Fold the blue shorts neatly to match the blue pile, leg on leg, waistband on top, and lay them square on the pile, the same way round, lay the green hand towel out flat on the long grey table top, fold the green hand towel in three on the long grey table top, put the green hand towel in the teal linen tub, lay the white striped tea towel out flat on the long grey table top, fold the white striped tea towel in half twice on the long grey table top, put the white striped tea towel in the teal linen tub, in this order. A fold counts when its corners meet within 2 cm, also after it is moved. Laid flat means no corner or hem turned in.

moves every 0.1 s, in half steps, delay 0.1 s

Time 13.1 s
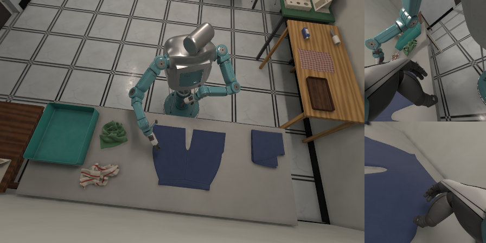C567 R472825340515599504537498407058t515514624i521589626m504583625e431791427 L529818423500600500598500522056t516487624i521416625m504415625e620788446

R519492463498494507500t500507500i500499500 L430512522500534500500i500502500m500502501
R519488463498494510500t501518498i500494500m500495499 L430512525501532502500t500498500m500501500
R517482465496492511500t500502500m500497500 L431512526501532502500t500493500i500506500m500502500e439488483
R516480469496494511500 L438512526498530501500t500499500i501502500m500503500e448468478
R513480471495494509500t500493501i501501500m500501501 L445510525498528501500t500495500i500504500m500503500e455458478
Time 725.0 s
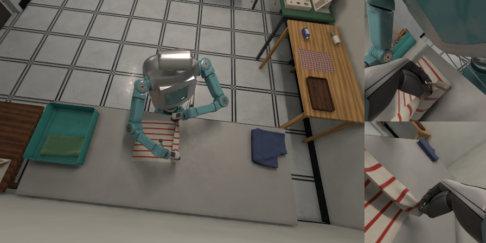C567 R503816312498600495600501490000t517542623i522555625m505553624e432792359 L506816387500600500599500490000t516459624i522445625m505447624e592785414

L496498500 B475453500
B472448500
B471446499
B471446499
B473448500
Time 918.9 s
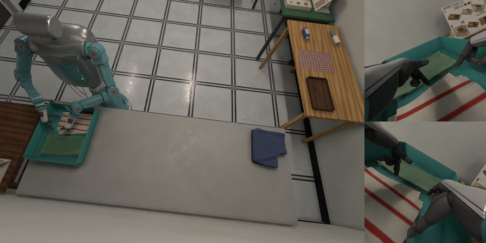C567 R264836384527596494493496400071t515488623i515605624m506544574e205795467 L296832372458591496516512598000t552413590i516446626m506456575e378802442

R500506498502502500500t500507502i500494502m500500499 Lt479541490
R500506498t500502501i500496501m501500500 Lt478543489
R500506498502502500500t500506500i500493500 Lt479542490
R500508498t500509499i500491499m500500501 Lt479541490
R500508498502500500500t500502500i500498500m499500500 Lt478543489
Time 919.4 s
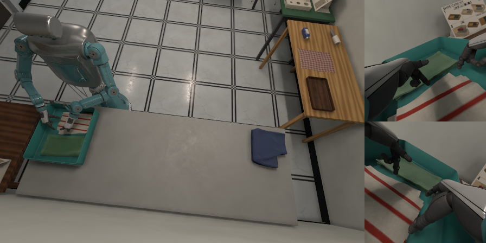C567 R264838383528596495492497400060t516495625i516596626m507544574e206795466 L296832372458591496516512598000t552413590i516446626m506456575e378802442

R500508498502500500500t499498499i499500500 Lt478543489
R500508498t499502500i499495500 Lt479542489
R500508498502502500500t500509500i500489500 Lt479541490
R500508498t500511500i500489500 Lt478543488
R500506496t500510500i500489500 Lt479542490i495504499
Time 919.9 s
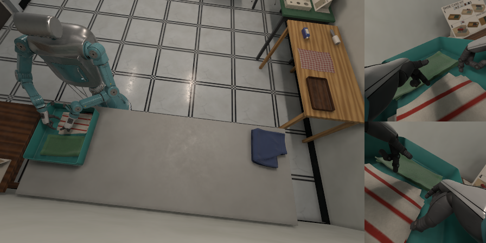C567 R264840383528596497491499400048t515502625i515587626m506544574e206796466 L296832372458591496516512598000t552413590i516446626m506456575e378802442

R500506498502500502500t500510500i500489500 Lt479542489
R500506498t500510500i500495500 Lt478543489
R500506498502502500500t500509500i500494500 Lt479541490i496506498
R498506498t500509500i500494500 Lt479542490i496508497
Rt500501499i500493499 Lt479541490i496507497
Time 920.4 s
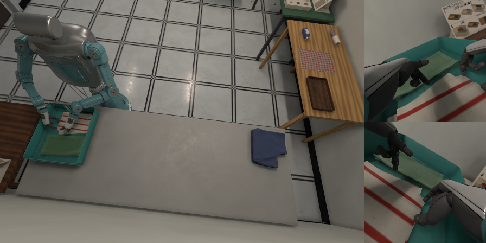C567 R264842382527596498490501400027t515518625i515575626m506544574e207796465 L296832372458591496516512598000t552413590i516443627m506456575e378802442

Rt500500499i500497500 Lt478543489
Rt500501500i500498500 Lt478543489i496504498
Rt501509499i501492499m500500499 Lt479541490
Rt500500501i500499500m500500501 Lt479541490
Rt500501500i500502500 Lt478543488
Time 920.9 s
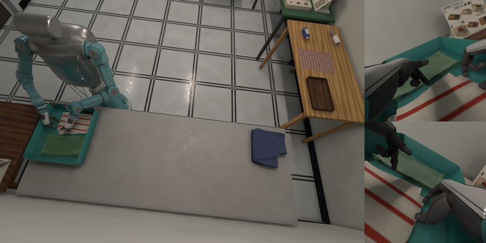C567 R264842382527596498490501401018t515523624i516568625m506544574e207796465 L296832372458591496516512598000t552413590i516446626m506456575e378802442

Ri499504500m500500501 Lt479542490
Lt479542490
Lt478543489
R502502500 Lt479542490
R506508497498500500500 Lt480542489
R508514497496500500500 Lt478543489
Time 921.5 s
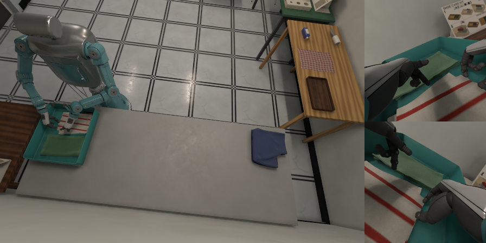C567 R264842382527596498490501401017t515524624i515569625m506543575e207796465 L296832372458591496516512598000t552413590i516446626m506456575e378802442

R506514497 Lt478543489
R502512500 Lt478543489
Lt479542490
Lt479542489
R500506500 Lt478543489
Rt499501501 Lt479542490
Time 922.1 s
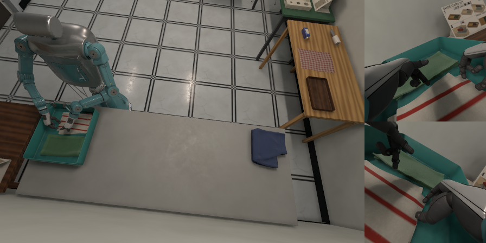C567 R265844382527596496490499401017t516524624i515569625m506543575e209797466 L296832372458591496516512598000t552413590i516446626m506456575e378802442

R500504502i500501501 Lt479542490
Lt478543489
Lt479542490
Lt479542489
Ri500500499 Lt478543489
R500506500t499500499 Lt478544488
Lt479542489
R500506500502500500500 Lt479542490
R500506500504500500500 Lt479542489
R500508500504500500500t500502500i500499500 Lt479542490
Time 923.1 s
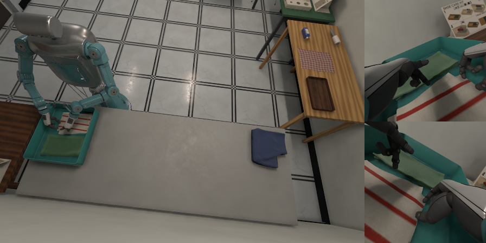C567 R265844382528596497490500401017t515524624i516570625m506543574e209797465 L296832372458591496516512598000t552413590i516446626m506456575e378802442

R500508500504500500500t500507499i500495499m500500498 Lt479542489
Rt501511498i501491498m500500497 Lt479542490
R500506502t500510498i501491498m500500497 Lt478543489
Rt499505499i500496500m500500497 Lt479542490
Rt499500500i499500501m500500497 Lt479542490
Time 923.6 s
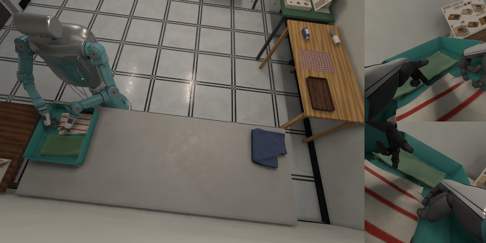C567 R265844382528596499490502401005t517533623i516562623m506543572e209797464 L296832372458591496516512598000t552413590i516446626m506456575e378802442

R498504500t499498501i499502501m500500497 Lt478544489
Rm500500497 Lt478544488
Rt499498501 Lt479542489
Ri499503501m500500501 Lt479542490
Rt500501500i500500501 Lt478544488
R498504504t500504500i500497500m500501500 Lt479542490
R499506506t500506499i501495499m500501498 Lt479542489
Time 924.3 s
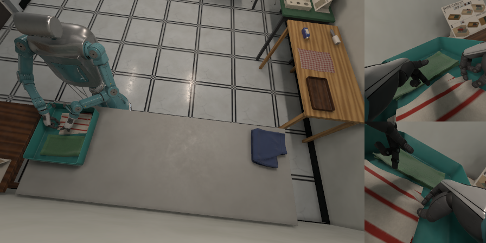C567 R265844382528596499490502401004t516533623i516561624m506543568e209797465 L296832372458591496516512598000t552413590i516446626m506456575e378802442

R499506506t500507498i501493498m500500497 Lt478543489
R501504506t500506498m500500497 Lt479542490
Ri500496499m500500497 Lt479542490
R500504504m500501498 Lt479542490
Lt478544489
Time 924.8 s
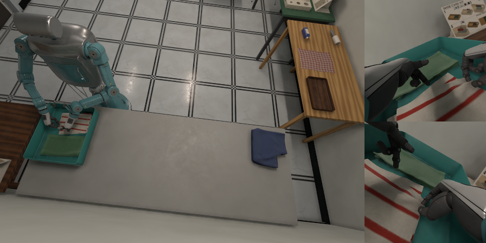C567 R265844383528596499490502401000t517538622i517557623m506544564e209797465 L296832372458591496516512598000t552413590i516446626m506456575e378802442

Rt500504499i501496499m500501499 Lt478543489
Lt479542490
Lt479542490
Rt499505499i500496499 Lt478544488
Lt479542490
Lt479542490
Ri501495499 Lt478543489
R500500500 Lt479542490
R500498502t500505498 Lt479542489
R500494502t500506498i501494498 Lt478543489
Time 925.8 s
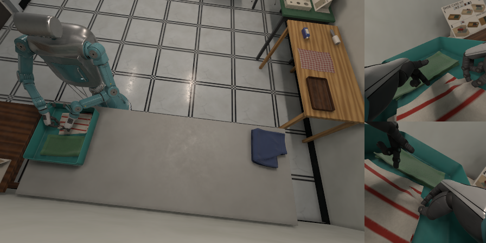C567 R265844383528596499490502401000t516539623i517556624m506545563e209797465 L296832372458591496516512598000t552413590i516446626m506456575e378802442

R500488502 Lt478544489
R500484500 Lt478543489
R500482498 Lt479542490
R500482498 Lt479542489
R500482500 Lt478544489
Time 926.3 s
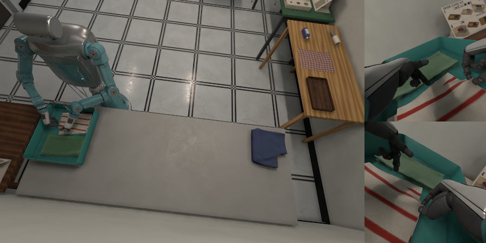C567 R265840383528596499490502401000t516539623i517556624m506545563e208796465 L296832372458591496516512598000t552413590i516446626m506456575e378802442

R500486500 Lt479542490
Lt479542490
Lt478544489
Lt479542490
Lt479542489
R500498502 Lt478544489
R500496504500498502500 Lt478544488
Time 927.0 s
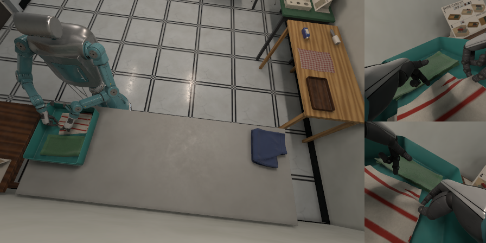C567 R265838383528596499490502401000t516539623i517556624m506545563e207796464 L296832372458591496516512598000t552413590i516446626m506456575e378802442

R503492506 Lt479542489
R505490506 Lt479542490
R505486506 Lt479542489i495504499
R505484508498498500500 Lt479542490
R505482508498496502500 Lt479542489
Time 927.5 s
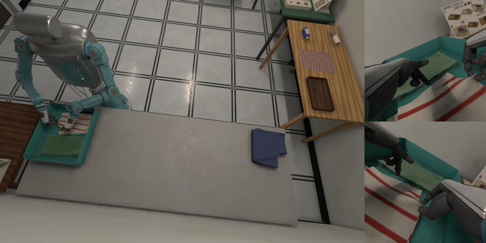C567 R266835384527596499491502400000t516539623i517556624m506545563e207795464 L296832372458591496516512598000t552413590i516444627m506456575e378802442

R507482505498496502500 Lt479542490
R508482503 Lt478543489
R508482503498498502500 Lt479542490i496507497
R508482501496498502500 Lt479541490
R508482499496496502500 Lt478543489i496508497
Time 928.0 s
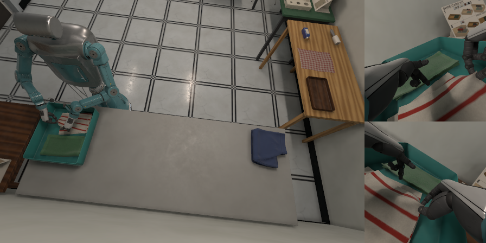C567 R268831385525597498493500400000t516539623i517556624m506545563e207795464 L296832372458591496516512598000t552413590i516445626m506456575e378802442

R506482499496496500500 Lt478543488i496504499
R506482499496496500500 Lt479542489
R506482499496498502500 Lt479542490i496505498
R508480499496498502500 Lt478543488
R510484495494496503500 Lt479542490
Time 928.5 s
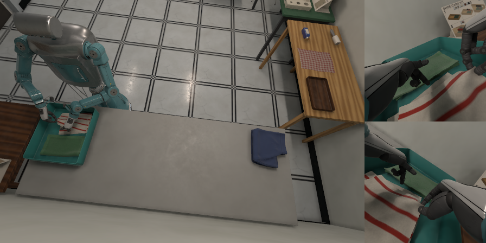C567 R270826385524597495496496400000t516539623i517556624m506545563e207794462 L296832372458591496516512598000t552413590i516444627m506456575e378802442

R507492489490494503500 Lt479542489i496508497
R507496487490494501500 Lt478543489i496505498
R503500486492496501500 Lt479541490
R501502486494498501500 Lt479542490
R501502488496498500500 Lt479541490
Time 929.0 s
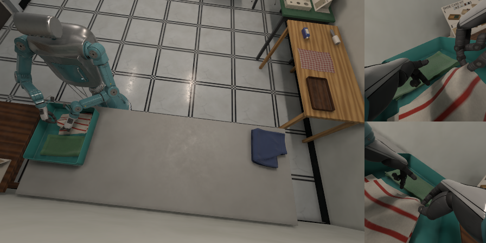C567 R271824383523597490500489401000t516539623i517556624m506545563e207794462 L296832372458591496516512598000t552413590i516445626m506456575e378802442

R501502492496498500500 Lt478543489
Lt478543489
Lt479541490
Lt479541490
Lt478543488
Lt479542490
R500502498498500500500 Lt479542490
R500504496494502501500 Lt478543489
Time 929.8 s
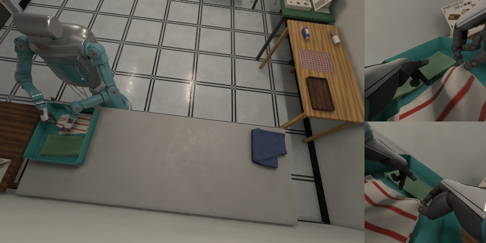C567 R271825381522597487502487401000t516539623i517556624m506545563e208795461 L296832372458591496516512598000t552413590i516445626m506456575e378802442

R499508494490502501500 Lt479541490
R499510494488502501500 Lt479542489
R499512492486500503500 Lt478543489
R501514490484500503500 Lt478543489
R501516492484502503500 Lt478543489
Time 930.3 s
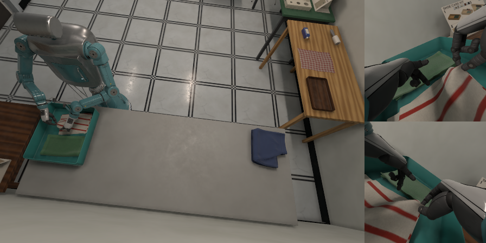C567 R271826379521596480501479402000t516539623i517556624m506545563e209796464 L296832372458591496516512598000t552413590i516445626m506456575e378802442

R501516492486502501500 Lt479541490
R501516492486500503500e505506510 Lt479542489
R501514492486500503500 Lt478543489
R499516492488500503500 Lt479542490
R499516492488500501500 Lt479542490
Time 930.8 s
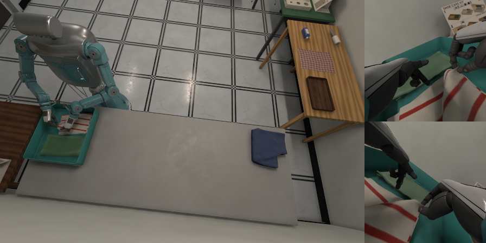C567 R271831376518592466501466406000t516539623i517556624m506545563e211799467 L296832372458591496516512598000t552413590i516445626m506456575e378802442

R501516492490500503500 Lt478543489
R501514494492500503500 Lt479542490
R502512496494500503500 Lt479542489
R500508498496500500500 Lt478543489
R500504498 Lt478543488
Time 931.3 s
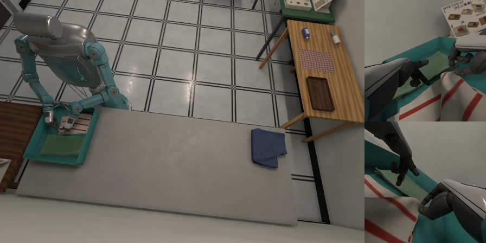C567 R271834374516590459502458409000t516539623i517556624m506545563e213801470 L296832372458591496516512598000t552413590i516445626m506456575e378802442

R500502500498500500500 Lt479542489
Lt479542490
Lt479542489
Lt479542490
R500502500 Lt479542489
R500504498 Lt479542490
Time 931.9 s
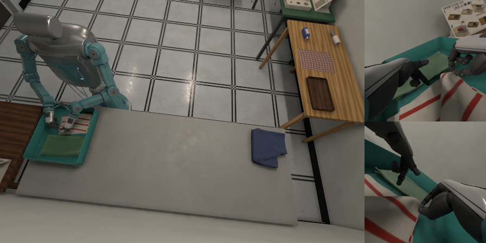C567 R271835374516589458502457410000t516539623i517556624m506545563e214802471 L296832372458591496516512598000t552413590i516445626m506456575e378802442

R500504498498502500500 Lt478543489
R500506496496502500500 Lt479542490
R500510496496500500500 Lt479541490
R500512496 Lt478543489
R500512498 Lt478543488
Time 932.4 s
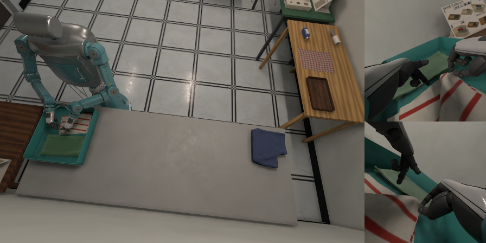C567 R271836373516588456501455411000t516539623i517556624m506545563e215802471 L296832372458591496516512598000t552413590i516445626m506456575e378802442

R500512500504500500500 Lt479542489
R500512502510500499500 Lt479542490
R500510502514498499500 Lt478544488
R500510502516498499500 Lt479542490
R500510502518498498500 Lt479542489
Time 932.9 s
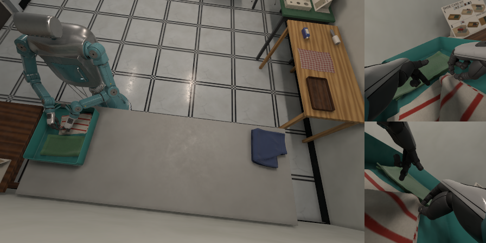C567 R272840373517591461502460408000t516539623i517556624m506545563e215802470 L296832372458591496516512598000t552413590i516445626m506456575e378802442

R498508502520498498500 Lt478543489
R498506502518498498500 Lt479542490
R500504502518498498500 Lt479542490
R500504502518498498500 Lt479541490
R500504500518498498500 Lt478543489
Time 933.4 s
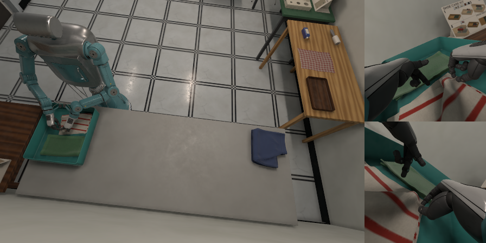C567 R271842374518595475503474404000t516539623i517556624m506545563e213799464 L296832372458591496516512598000t552413590i516445626m506456575e378802442

R500504500518498498500 Lt478543489
R500502500516498499500 Lt479542490
R500500500512498499500 Lt479542490
R498500500508500499500 Lt478544488
R500500500504500500500 Lt479542490
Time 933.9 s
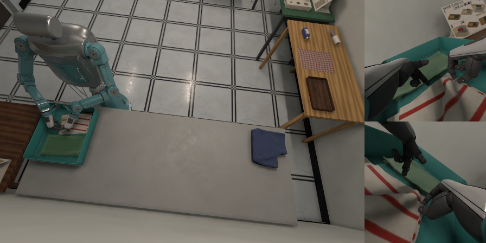C567 R272843375520598491504490401000t516539623i517556624m506545563e212796459 L296832372458591496516512598000t552413590i516445626m506456575e378802442

Lt479542490
Lt478543489
Lt479542490
Lt479542489
R498500502e494494497 L506500499499498494500t478543489
R498502502 L514500499499496490500t478543489
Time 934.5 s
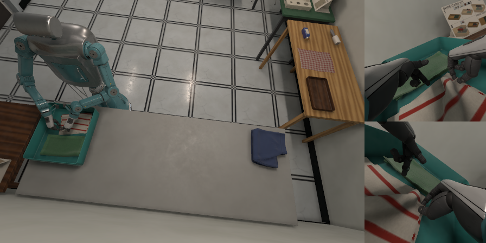C567 R272843375520598493504491400000t516539623i517556624m506545563e212796458 L296832372459591496516512598000t552413590i516445626m506456575e378802442

R496502502 L520498498499494486500t478543489
R498502504 L526500498500494480500t479542490
R498502504498500500500 L530502497500492476500t479542489
R498502504 L530504499500492476500t478543489
R498502502 L530504501500492474500t479542490
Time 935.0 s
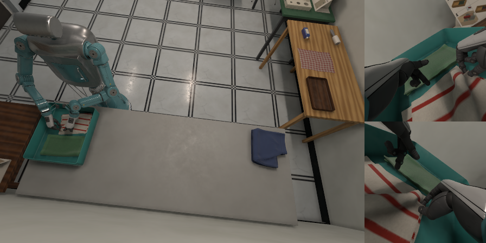C567 R271843376520598492504491401000t516539623i517556624m506545563e211795459 L303833371475596493511510599000t552413590i516445626m506456575e378801441

R498502502 L530504499500492474500t479542490
L528506500500492474500t478543489
R498502502 L528508500498492474500t479542490
R500504502 L526510502498492472500t479542489
R500504500 L526512502498492472500t478543489
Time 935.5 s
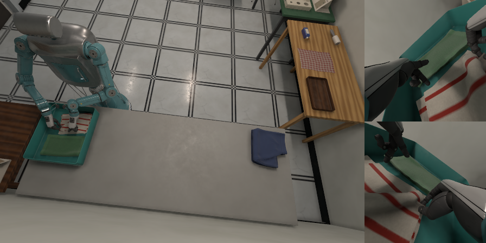C567 R271843377520598492504490401000t516540623i517556624m506545563e210795459 L312834371498600491507509599000t552413590i516445626m506456575e376800439

L526514502498492474500t478544488
L524518502498492474500t479542489
L520518504496494476500t479542490
L518518504496496478500t479542489
L516516505498496482500t479542490e495498494
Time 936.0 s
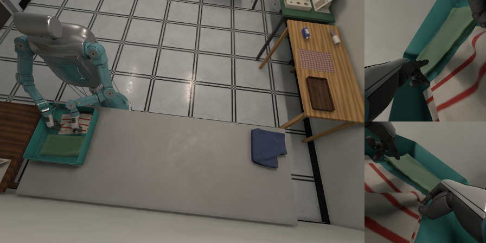C567 R271844376520598491504490401000t516540623i517556624m506545563e211795459 L318838372520597489502511599000t552413590i516445626m506456575e373800438

L512514501499496486500t479542489
L506508501t479542490
Lt478543489
Lt479542490
Lt479542490
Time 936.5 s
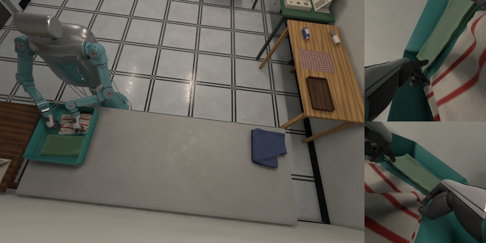C567 R271844376520598492504490401000t516540623i517556624m506545563e210795459 L321840373530595488501512599000t552413590i516445626m506456575e372800438

Lt478544489
L500506498t478544488
L500512498t479542489
L500512498t479542490
L500510500t478544488
L500510500t479542490
L498508500t479542489
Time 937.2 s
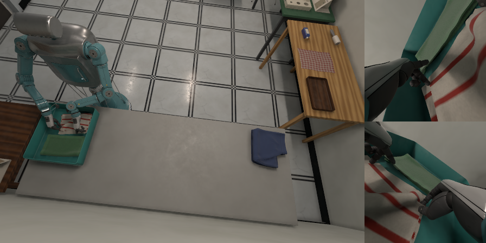C567 R271844376520598492504490401000t516540623i517556624m506545563e210795459 L321843372530595488501512599000t552413590i516445626m506456575e372800438

Lt477543489
Lt477541491i497506498
Lt476541491i498507498
Lt475540491i499508497
Lt473542490i499509497
Lt472542490i500509497
L502502500t473540492i500508498
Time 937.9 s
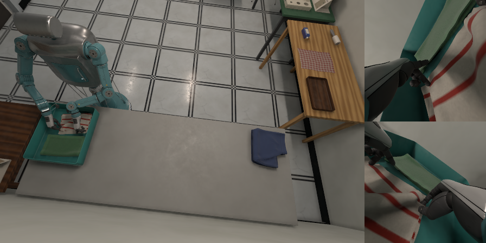C567 R271844376520598491504490401000t516540623i517556624m506545563e210795459 L321843372530595488501512599000t552413590i516448625m506456575e371800438

Lt473540492i501509497
Lt471542490
Lt472540492i501510497
Lt472540491
L502502500t472540492i501509497
L504502500t470541491i502510496
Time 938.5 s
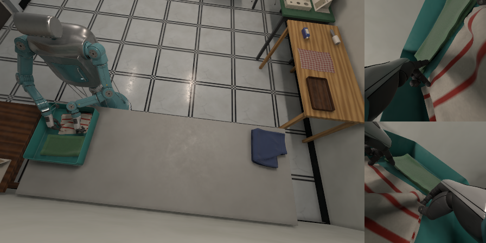C567 R271844376520598491504490401000t516540623i517556624m506545563e210795459 L321844372530595488501512599000t552413590i517450625m506456575e372800438

L508502499t471540492i502509496
L510502499t472540491i502509496
L510500499t471541490i502509497
L508500499t470541491
L508500499t472540491i502510496
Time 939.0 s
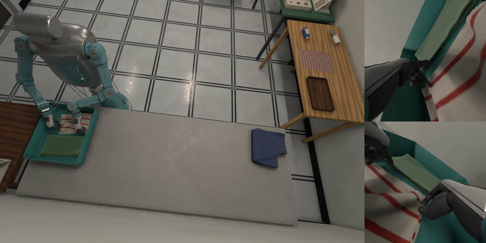C567 R271844376520598491504490401000t516540623i517556624m506545563e210795459 L323844372530595488501512599000t552413591i518453624m506456575e373800439

L508500499t470541490i502512494
L508500499t470541490
Lt471539492
L502500500t468540490
Lt468540490
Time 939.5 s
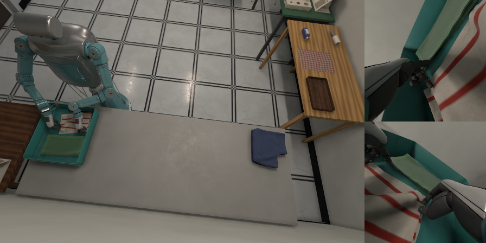C567 R271844376520598492504490401000t516540623i517556624m506545563e210795459 L325843372530595488501512599000t555415591i522459621m506456575e375800439

Lt469538492i498507497
Lt468540490i498506498
Lt468540490i497496502
L500500498t471539491
Lt471539491
Lt471541490i500500501
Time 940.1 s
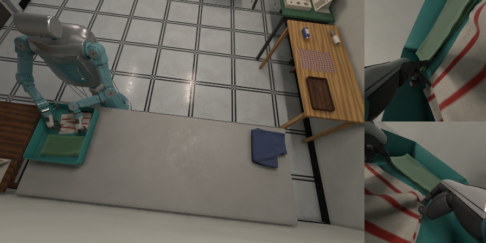C567 R271844376520598492504490401000t516540623i517556624m506545563e210795459 L325843372530595488501512599000t552414591i517454624m506456575e375800439

L500498500t472539492i500502500
L500492500t472539492i501505498
L500486500t470541490i500503499
L500482500t471540492
L498480502502500500500t472540491i500502500
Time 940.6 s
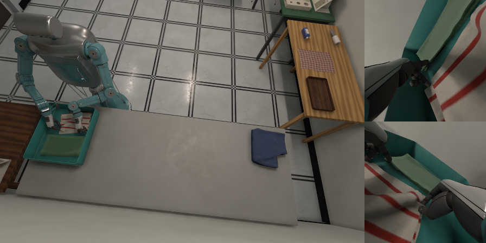C567 R271844376520598492504490401000t516540623i517556624m506545563e210795459 L325842372530595488501512599000t552414591i517450625m506456575e375800439

L495476507506500499500t473539491i500503499
L489478511510498499500t473540491i499503499
L487480513512498499500t473540491i499504499
L485484513514498499500t472541490i498504498
L487486513514498501500t474540491i497503499
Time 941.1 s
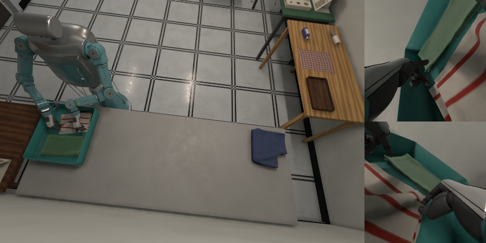C567 R271844376520598492504490401000t516540623i517556624m506545563e210795459 L323836375530595494501506600000t553413590i516446626m506456575e373799437

L489492513512498501500t475540490i497506498
L491494511508498499500t475542490i497505498
L495496507506498499500t475542489i497506498
Lt476542489i496505498
Lt478540490i496506498
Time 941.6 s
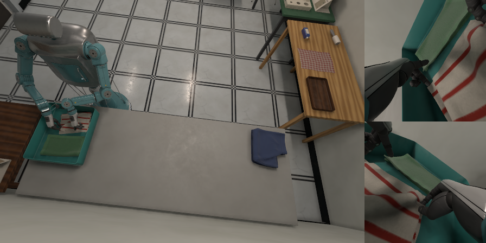C567 R271844376520598492504490401000t516540623i517556624m506545563e210795459 L320834378530595503499497600000t552413590i516446626m506456575e369799436

Lt479541490i496505498
Lt477542489
Lt479540493i495502498
Lt478544508i494488501m500499511
Lt476559524i493470501m499491531
Lt478570532i495459499m498463547
Lt475591535i499463495m497441537
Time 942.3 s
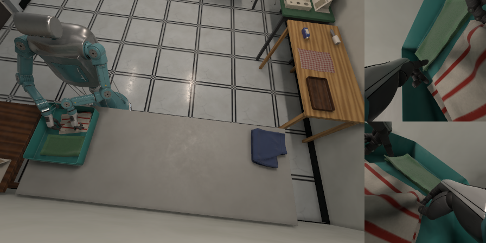C567 R271844376520598492504490401000t516540623i517556624m506545563e210795459 L320834378530595504499496600000t552413590i515438627m506456582e369799436

Lt469604537i501477495m499448518
Lt471605537
Lt472605536m501489499
Lt471605536
Lt471607535
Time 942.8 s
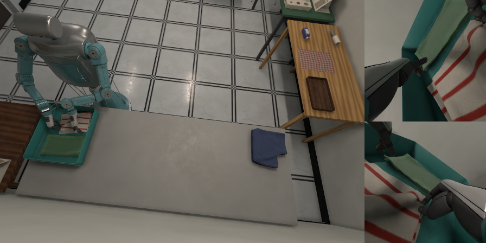C567 R271844376520598492504490401000t516540623i517556624m506545563e210795459 L320834378530595504499496600000t553409585i514395624m503396626e369799436

Lt471605536
Lt471605536
Lt473606536
Lt472604536i500498499m502499500
Lt473605536
Lt471606536
Lt474604537
Lt472605536m501500500
Lt473607536
Lt469607536
Lt474604537
Lt474605537i500496499
Lt473605537
Lt474605537
Lt469606536
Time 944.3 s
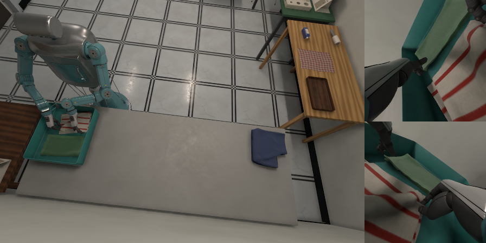C567 R271844376520598492504490401000t516540623i517556624m506545563e210795459 L320834378530595504499496600000t553409585i515394624m503393625e369799436

Lt473607536
Lt471606536
Lt470607535
Lt473606536
Lt469608535i500499500
Lt473605536
Lt474606536
Lt473606536i500499500
Lt474606536
Lt469611534
Lt473609535
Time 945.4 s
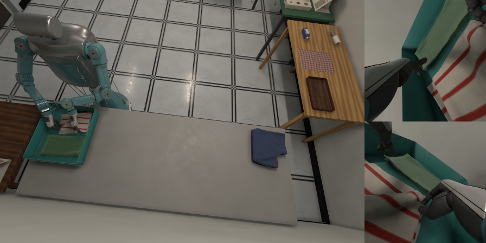C567 R271844376520598492504490401000t516540623i517556624m506545563e210795459 L320834378530595504499496600001t552409585i516392623m504393625e369799436

Lt468608535
Lt473606536i500499500
Lt470607535
Lt472607535
Lt472609535
Lt471609535
Lt472608535
Lt471608535
Lt472609535
Lt470609535
Lt471609535
Lt471609535
Lt470609535
Lt470611535
Lt469609535
Lt469609535
Lt469609535
Lt469609536
Lt469610535i501499499
Lt469609535
Lt469609535
Lt469609535
Lt468612534i500497499
Lt470608536
